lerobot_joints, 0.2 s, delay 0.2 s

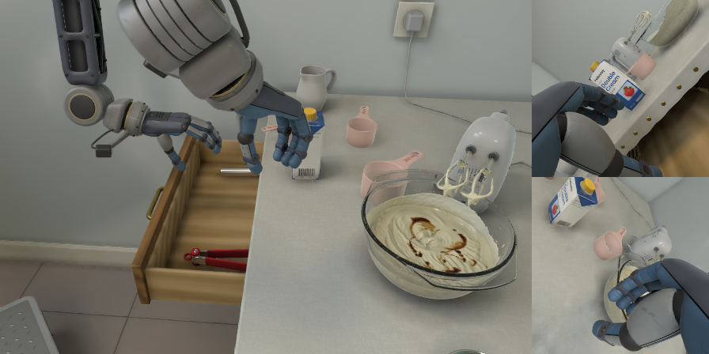R joints 42 31 -6 114 -100 -26 62, 605 -446 938, 0 -7 -100, 100 0 0, 25, tips 13 21 104, 18 57 105, 3 59 105, -10 59 102. L joints -12 67 17 119 -17 -71 -17, 654 -169 776, 42 -37 -83, -61 56 -56, 70, tips 12 2 105, 18 -81 105, 3 -81 105, -11 -81 103. Torso joints 535. Camera 325 -795 1237, 50 63 -59, 79 -61 1
{"right_j1.pos": 41.5, "right_j2.pos": 30.6, "right_j3.pos": -5.8, "right_j4.pos": 114.1, "right_j5.pos": -100.4, "right_j6.pos": -26.4, "right_j7.pos": 61.7, "right_grip.pos": 30, "right_thumb_x.pos": 12.6, "right_thumb_y.pos": 20.6, "right_thumb_z.pos": 104.4, "right_index_x.pos": 17.6, "right_index_y.pos": 56.8, "right_index_z.pos": 105.1, "right_middle_x.pos": 3.4, "right_middle_y.pos": 58.5, "right_middle_z.pos": 105.0, "right_ring_x.pos": -10.5, "right_ring_y.pos": 59.0, "right_ring_z.pos": 102.4, "left_j1.pos": -12.2, "left_j2.pos": 66.9, "left_j3.pos": 16.6, "left_j4.pos": 118.9, "left_j5.pos": -16.7, "left_j6.pos": -70.6, "left_j7.pos": -17.4, "left_grip.pos": 87, "left_thumb_x.pos": 12.5, "left_thumb_y.pos": 2.4, "left_thumb_z.pos": 104.7, "left_index_x.pos": 18.0, "left_index_y.pos": -80.7, "left_index_z.pos": 105.3, "left_middle_x.pos": 3.5, "left_middle_y.pos": -80.7, "left_middle_z.pos": 105.2, "left_ring_x.pos": -10.7, "left_ring_y.pos": -81.0, "left_ring_z.pos": 102.6, "t1.pos": 535.2}

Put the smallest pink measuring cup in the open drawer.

{"right_j1.pos": 33.5, "right_j2.pos": 41.2, "right_j3.pos": -4.9, "right_j4.pos": 101.2, "right_j5.pos": -99.4, "right_j6.pos": -20.2, "right_j7.pos": 67.8, "right_grip.pos": 33, "right_thumb_x.pos": 12.6, "right_thumb_y.pos": 19.0, "right_thumb_z.pos": 104.8, "right_index_x.pos": 17.6, "right_index_y.pos": 58.3, "right_index_z.pos": 105.5, "right_middle_x.pos": 3.4, "right_middle_y.pos": 58.8, "right_middle_z.pos": 105.5, "right_ring_x.pos": -10.5, "right_ring_y.pos": 58.6, "right_ring_z.pos": 102.4, "left_j1.pos": -13.6, "left_j2.pos": 59.5, "left_j3.pos": 15.4, "left_j4.pos": 100.8, "left_j5.pos": -20.4, "left_j6.pos": -34.2, "left_j7.pos": -13.9, "left_grip.pos": 88, "left_thumb_x.pos": 12.6, "left_thumb_y.pos": 2.2, "left_thumb_z.pos": 104.5, "left_index_x.pos": 18.0, "left_index_y.pos": -81.0, "left_index_z.pos": 105.2, "left_middle_x.pos": 3.6, "left_middle_y.pos": -80.7, "left_middle_z.pos": 105.6, "left_ring_x.pos": -10.7, "left_ring_y.pos": -81.3, "left_ring_z.pos": 102.5, "t1.pos": 535.2}
